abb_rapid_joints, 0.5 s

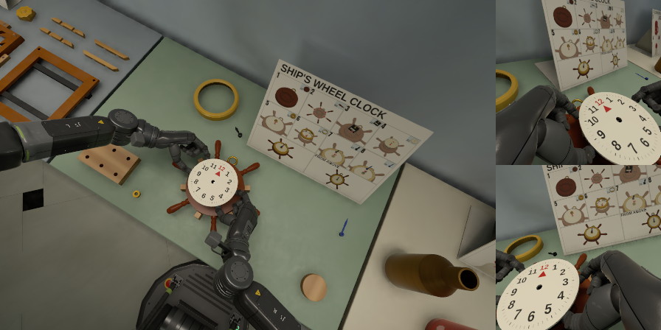R joints 42 19 -81 99 -9 -57 131, 467 87 90, 28 70 -66, 94 -35 2, 29, tips 15 16 124, 15 77 125, 6 43 74, -10 40 66, -22 39 59. L joints 78 47 -121 67 7 38 124, 514 217 90, -25 -69 -68, -93 36 -2, 29, tips 15 -16 124, 14 -77 126, 6 -43 74, -10 -40 66, -21 -39 60. Torso joints 379. Base. Camera 361 9 788, 30 11 -95, 50 -86 6
T_ROB_R: MoveAbsJ [42.2,19.4,-80.6,98.8,-9.1,-57.3,131.2], vmax, fine, tool0;
T_ROB_R: g_MoveTo 29.2;
T_ROB_R: Set_thumb [15.0,16.2,124.2];
T_ROB_R: Set_index [15.3,77.3,125.1];
T_ROB_R: Set_middle [6.1,43.5,74.5];
T_ROB_R: Set_ring [-10.0,40.1,66.2];
T_ROB_R: Set_little [-21.5,38.7,59.2];
T_ROB_L: MoveAbsJ [78.4,47.3,-121.4,66.9,6.8,37.7,124.2], vmax, fine, tool0;
T_ROB_L: g_MoveTo 29.0;
T_ROB_L: Set_thumb [15.1,-16.1,124.3];
T_ROB_L: Set_index [14.4,-77.2,125.6];
T_ROB_L: Set_middle [6.0,-43.1,74.2];
T_ROB_L: Set_ring [-9.5,-40.0,66.4];
T_ROB_L: Set_little [-21.4,-39.4,59.6];
Set_torso [378.7];
Set_base [0.0,0.0,0.0];

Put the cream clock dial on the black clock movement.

T_ROB_R: MoveAbsJ [42.1,19.5,-80.5,98.8,-9.1,-57.2,131.2], vmax, fine, tool0;
T_ROB_R: g_MoveTo 29.4;
T_ROB_R: Set_thumb [15.2,15.5,124.3];
T_ROB_R: Set_index [15.3,77.8,125.2];
T_ROB_R: Set_middle [6.1,44.0,74.8];
T_ROB_R: Set_ring [-10.3,40.1,66.7];
T_ROB_R: Set_little [-21.3,38.6,59.3];
T_ROB_L: MoveAbsJ [78.5,47.4,-121.5,67.4,6.7,37.4,124.2], vmax, fine, tool0;
T_ROB_L: g_MoveTo 28.9;
T_ROB_L: Set_thumb [15.2,-16.2,124.4];
T_ROB_L: Set_index [15.4,-77.2,124.6];
T_ROB_L: Set_middle [6.3,-43.2,74.0];
T_ROB_L: Set_ring [-9.5,-40.0,66.5];
T_ROB_L: Set_little [-21.3,-39.4,59.6];
Set_base [-0.1,0.1,0.0];
